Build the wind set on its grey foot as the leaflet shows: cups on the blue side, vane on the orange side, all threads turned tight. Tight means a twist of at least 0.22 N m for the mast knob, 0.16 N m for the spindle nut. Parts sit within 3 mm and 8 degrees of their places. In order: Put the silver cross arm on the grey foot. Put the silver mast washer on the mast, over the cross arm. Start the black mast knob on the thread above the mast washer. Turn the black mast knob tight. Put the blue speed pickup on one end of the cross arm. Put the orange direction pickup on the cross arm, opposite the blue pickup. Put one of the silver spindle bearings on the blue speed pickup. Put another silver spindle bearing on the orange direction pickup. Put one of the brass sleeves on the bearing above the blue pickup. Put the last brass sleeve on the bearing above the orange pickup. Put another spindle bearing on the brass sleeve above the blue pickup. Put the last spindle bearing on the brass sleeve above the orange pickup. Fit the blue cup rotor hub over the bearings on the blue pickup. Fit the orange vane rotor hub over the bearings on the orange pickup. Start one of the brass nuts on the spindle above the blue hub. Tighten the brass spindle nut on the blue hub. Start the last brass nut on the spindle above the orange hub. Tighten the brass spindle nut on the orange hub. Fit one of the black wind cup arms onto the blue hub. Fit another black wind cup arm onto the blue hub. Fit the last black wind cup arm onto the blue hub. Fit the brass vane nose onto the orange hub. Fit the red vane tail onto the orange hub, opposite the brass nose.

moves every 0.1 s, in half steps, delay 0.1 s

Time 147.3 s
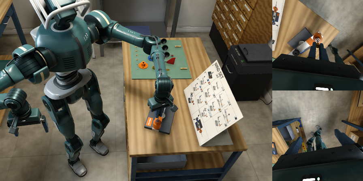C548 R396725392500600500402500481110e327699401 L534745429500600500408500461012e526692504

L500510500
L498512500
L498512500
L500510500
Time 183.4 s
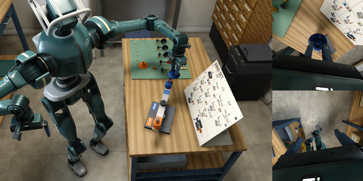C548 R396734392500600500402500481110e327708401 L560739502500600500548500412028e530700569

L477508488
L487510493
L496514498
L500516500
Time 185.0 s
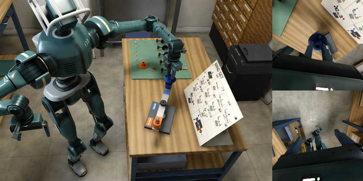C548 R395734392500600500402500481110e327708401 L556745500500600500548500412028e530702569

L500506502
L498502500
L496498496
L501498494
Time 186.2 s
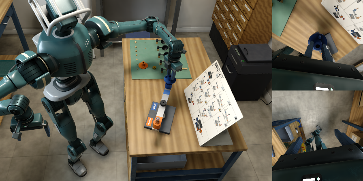C548 R396734392500600500402500481110e327708401 L556746500500600500548500412028e530702569

hold
L500512500
L500522500
L500524500
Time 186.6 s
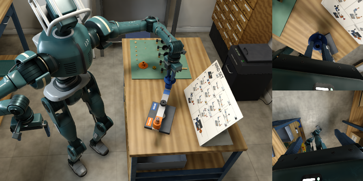C548 R396734392500600500402500481110e327708401 L556749500500600500548500412028e530703569

L500518500
L500510500
L500506500500500500512
hold
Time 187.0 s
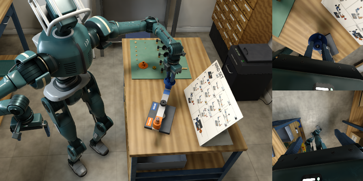C548 R396734392500600500402500481110e327708401 L556751500500600500548500412033e530704570

hold
hold
hold
hold
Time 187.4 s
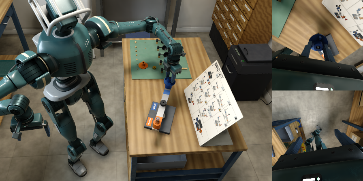C548 R396734392500600500402500481110e327708401 L556751500500600500548500412039e530704570

L498480496
L496460500498500500504
L488452523
L474462556500500500500
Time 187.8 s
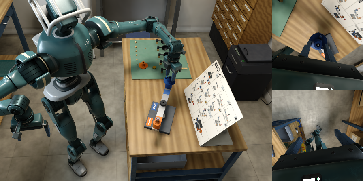C548 R396734391500600500402500481110e327708401 L555745502500600500548500412043e529702572

L466486583
L460510597
L458534598
L458548594
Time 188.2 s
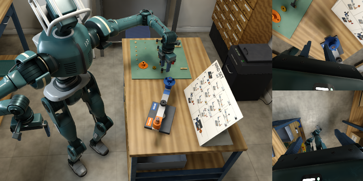C548 R396734392500600500402500481110e327708401 L547746520500600500548500412043e518700590

L461556591
L461556591
L461556593e417476564
L461556593e418480552
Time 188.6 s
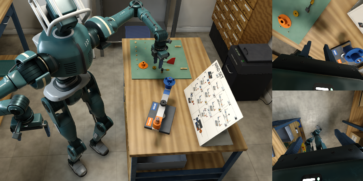C548 R396734392500600500402500481110e327708401 L539758540500600500548500413043e502694605

L463556591
L463556591502500500500
L461554591
L461554591
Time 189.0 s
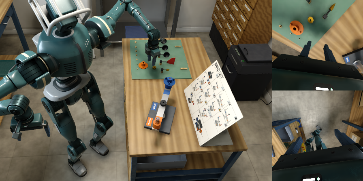C548 R396734392500600500402500481110e327708401 L531769559500600500549500413043e485689613

L461556593
L463554589e440482514
L471542571
L479528548
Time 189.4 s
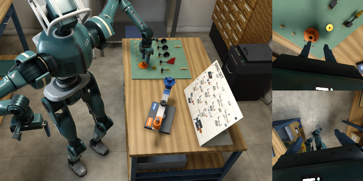C548 R396734392500600500402500481110e327708401 L523780576500600500549500413043e473685616

L489514525
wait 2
L500500500
L500502500
L500512500
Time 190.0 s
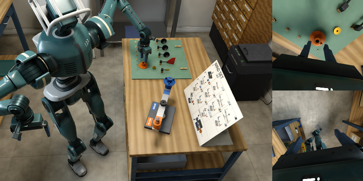C548 R396734392500600500402500481110e327708401 L522782579500600500549500413043e472684616

L500522500
L500532502
L500538502
L500532500
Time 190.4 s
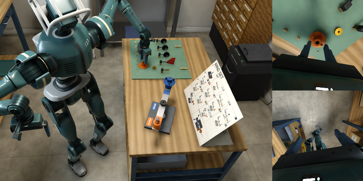C548 R396734392500600500402500481110e327708401 L522787580500600500549500413043e476685615

L500522500
hold
hold
hold
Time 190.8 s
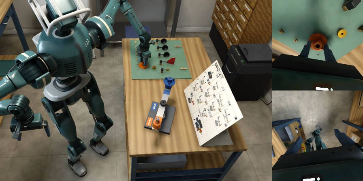C548 R396734392500600500402500481110e327708401 L522791580500600500549500413043e478686615

L500500498500500500460
L500500500500500500460
L500500500500500500462
hold
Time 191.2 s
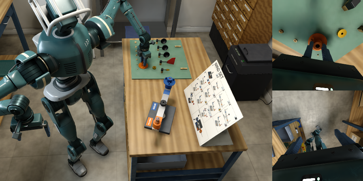C548 R396734392500600500402500481110e327708401 L522791580500600500549500413028e478686615

hold
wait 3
L500480498
L501458492500502500500e471492507
L503442466500504500500
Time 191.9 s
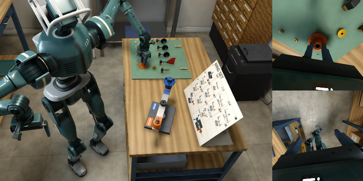C548 R396734392500600500402500481110e327708401 L522788579500600500549500413028e475685615

L509440435500506500500
L513444411500508500500
L514448399500510500500
L515450395500510500500
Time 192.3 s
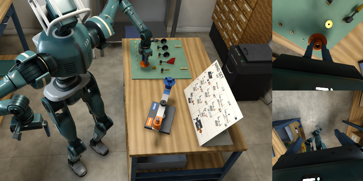C548 R396734392500600500402500481110e327708401 L524776565500600500544500410028e481686614

L515452393500510500500
L515452395498510500500
L515452395498510500500
L515452395500510500500
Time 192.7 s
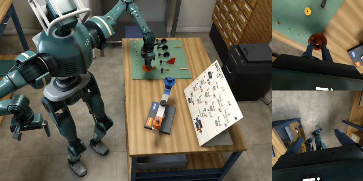C548 R396734392500600500402500481110e327708401 L527766543500600500537500407028e497693607

L515452395500510500500
L515450395500510502500
L513450395498510502500
L515452395498510500500
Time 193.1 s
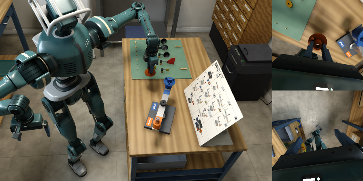C548 R396734392500600500402500481110e327708401 L530755521500600501530501405028e516700592

L515454395500510500500e572510403
L515456393500510500500e565502394
L515462391500510500500e555496389
L515470389498512500500
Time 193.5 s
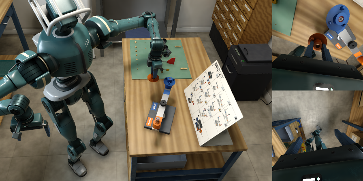C548 R396734392500600500402500481110e327708401 L533746499500600501523501403028e530701570

L515474387498512498500
L515480387498512498500
L515484387500510500500
L515486387500510500500
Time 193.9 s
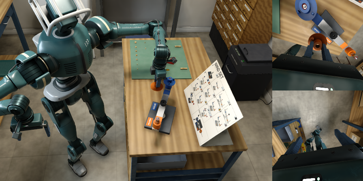C548 R396734392500600500402500481110e327708401 L536741476500600500515500401028e535700546

L515486387498512500500
L517486387498512498500
L518486385498510498500
L518490385498510498500
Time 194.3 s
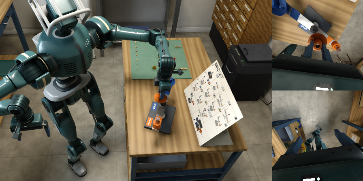C548 R396734392500600500402500481110e327708401 L540738452500600501507501400028e533698522

L517494391498510500500
L515502413
L510510441
L507508471
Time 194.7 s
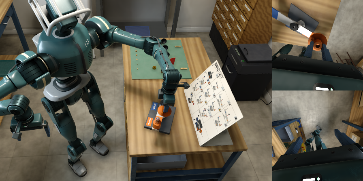C548 R396734391500600500402500481110e327708401 L542737431499600500502501400028e525695502

hold
L504502500500500498500
hold
hold
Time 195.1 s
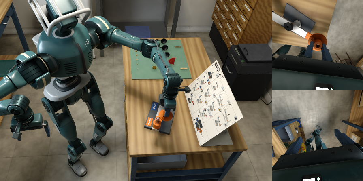C548 R396734392500600500402500481110e327708401 L543738429500600500502500400028e524695501

L490502501
L480506500e503498506
L472508499
L468508499
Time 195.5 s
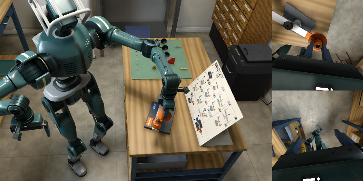C548 R396734392500600500402500481110e328709400 L540739429501600500502500400028e525695502

L468508499500500502500
L474510499
L486512499
L496514500
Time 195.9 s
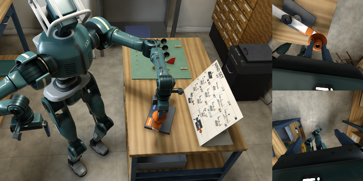C548 R396734392500600500402500481110e328708400 L534741429500600500502500400028e525697502

L500516500
L500516500
L500516500
L500514500
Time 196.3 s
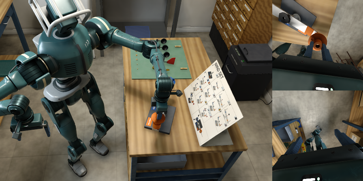C548 R396734392500600500402500481110e328708400 L534744429500600500502500400028e526699503

L500512500
L502514500
hold
L500512500500500500500
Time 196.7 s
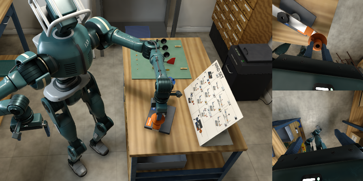C548 R396734392500600500402500481110e328708400 L534745429500600500502500400028e526699503

L500510500
hold
hold
hold
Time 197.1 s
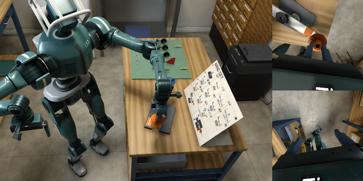C548 R396734392500600500402500481110e328708400 L534747429500600500502500400028e526700503

L500512500
L500522500
L500524500
L502518500
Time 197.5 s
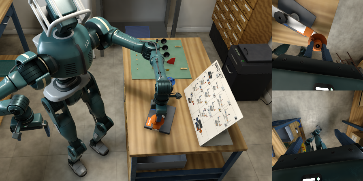C548 R396734392500600500402500481110e328708400 L534750429500600500502500400028e526702503

L502510500
L502508500500500500512
hold
hold
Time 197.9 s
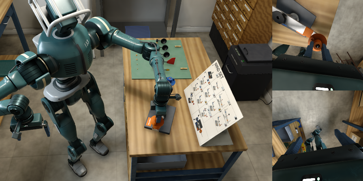C548 R396734392500600500402500481110e328708400 L534751429500600500502500400036e526703503

L500502502
hold
hold
hold
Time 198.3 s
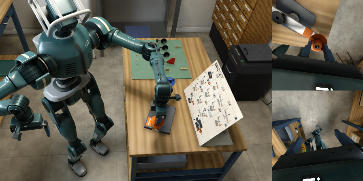C548 R396734392500600500402500481110e328708400 L534751429500600500502500400040e526703503

L500482500
L500464504
L501454528500498500500
L502460559500496500500
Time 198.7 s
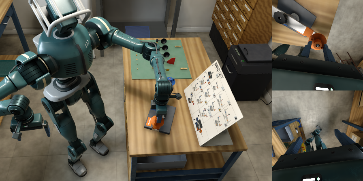C548 R396734392500600500402500481110e328708400 L534747429500600500502500400040e527700505

L505476587500494500500
L506492603500492500500e536500602
L505506609500492500500
L505510611500492500500
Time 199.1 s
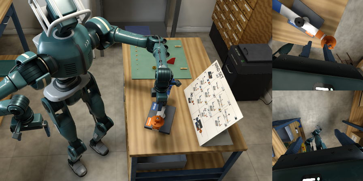C548 R396734392500600500402500481110e328708400 L535742448501600499507499400040e534700525

L505514613502492502500
L507514613502492502500
L505514611502492500500
L505512611500492500500
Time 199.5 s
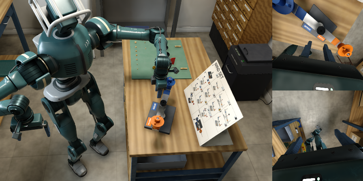C548 R396734392500600500402500481110e328708400 L536745471500600500512500401040e535703548

L505514611500492500500
L507516613502492502500
L505518611502494502500
L505522609502494500500
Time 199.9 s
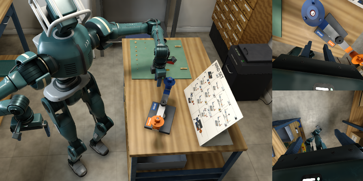C548 R396734392500600500402500481110e328708400 L537748495500600500518500402040e529703572

L505530607502492500500
L507536607502492500500
L506542603500494500500
L506548601500494500500
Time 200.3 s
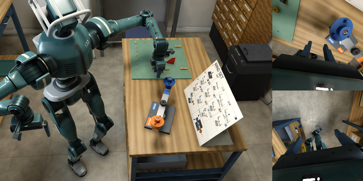C548 R396734392500600500402500481110e328708400 L539754517500600500523500403040e516701592

L506550599500494500500
L506552599502494500500
L504552599502494500500e439480548
L504552599500492500500e440482540
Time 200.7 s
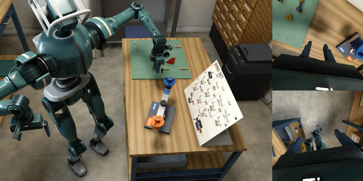C548 R396734392500600500402500481110e328708400 L540765538500600500527500404040e503696604

L506550599500492500500e442482536
L506552601502494500500
L506552597500494498500
L505552593500494500500
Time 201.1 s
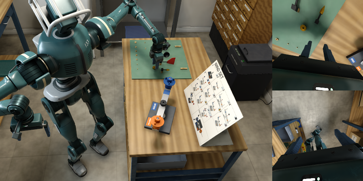C548 R396734392500600500402500481110e328708400 L541776558500600500532500405040e492692610

L503544573
L501534546
L502518522
hold
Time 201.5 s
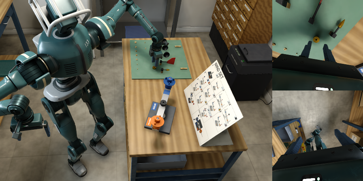C548 R396734392500600500402500481110e328708400 L541784572499600500534500406040e490691611

hold
hold
L500512498
L500526498
L500540500500502500500
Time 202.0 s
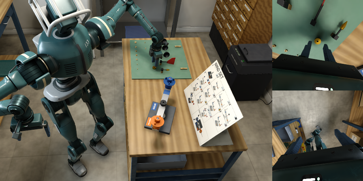C548 R396734392500600500402500481110e328708400 L541786572500600500534500406040e491691610

L500544500
L502536500500502498500
L502522500
L500510500
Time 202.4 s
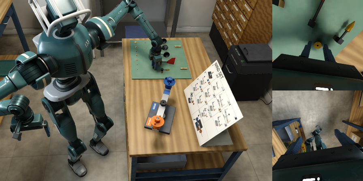C548 R396734392500600500402500481110e328708400 L541794572500600500533500406040e495693609

hold
hold
L500500500500500500460
hold
hold
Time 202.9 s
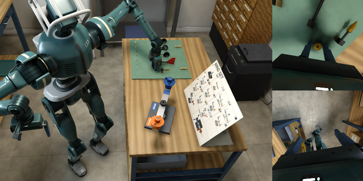C548 R396734392500600500402500481110e328708400 L541795572500600500533500406034e495693609

hold
hold
hold
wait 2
L500480498
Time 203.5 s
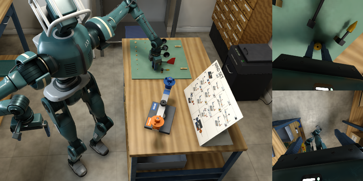C548 R396734392500600500402500481110e328708400 L541795572500600500533500406025e495693609

L501456492500496500500
L505430472500488500500e479498510
L511418451500480500500
L515418429500474502500
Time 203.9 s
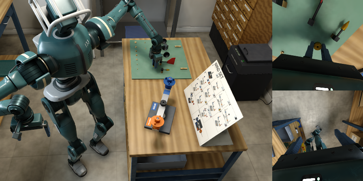C548 R396734392500600500402500481110e328709400 L542784568501600500538500408025e492692610

L519428415500468502500
L521436408498464500500
L522436406498464500500
L522436406498464500500
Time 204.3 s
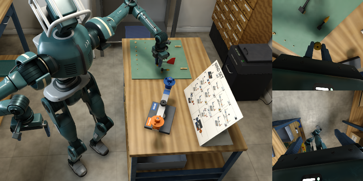C548 R396734392500600500402500481110e328709400 L546769551500600500559500419025e501696605

L521436408500464502500
L521436408500464502500
L519436407498464500500
L521436408498464500500
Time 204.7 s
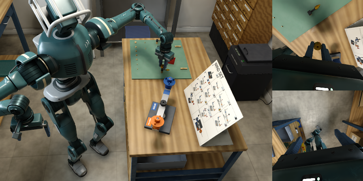C548 R396734392500600500402500481110e328709400 L551756531500600500577500437025e514700594

L521438408498464500500e564504424
L522444406500464500500e561498416
L519454407500468500500e553496415
L516476423500476500500
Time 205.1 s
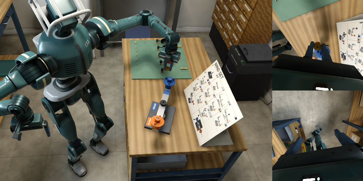C548 R396734392500600500402500481110e328708400 L555743512500600500591500459025e526701577

L511494447500486500500
L507504475
L503502492
hold
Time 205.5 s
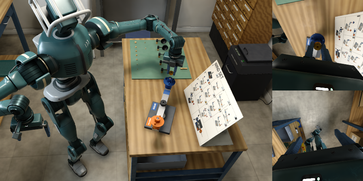C548 R396734392500600500402500481110e328708400 L557742502500600501594500467025e530701570

hold
L498506496
L497510492
L497514490
